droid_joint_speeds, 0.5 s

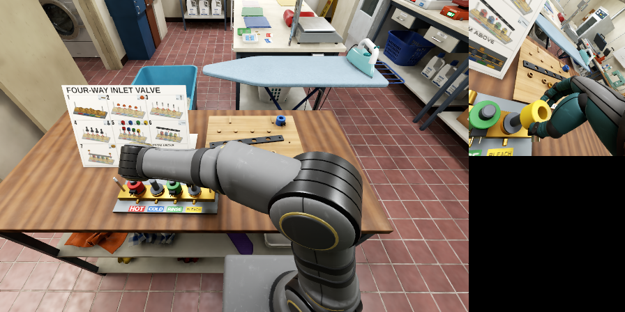R joints -36 15 28 100 -48 77 110, 357 292 1007, 4 -3 -100, 85 -52 5, 36, tips 12 13 105, 20 61 105, 5 62 106. Torso joints 512. Base. Camera 17 160 1481, 65 0 -76, 1 -100 0

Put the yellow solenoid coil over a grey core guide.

[-0.02, 0.10, -0.03, 0.07, -0.05, -0.09, 0.14, 0.75, 0.002, 0.016, -0.002, 0.000, -0.007, 0.000, 0.000, -0.008, -0.001, 0.000, 0.000, 0.000, 0.000]
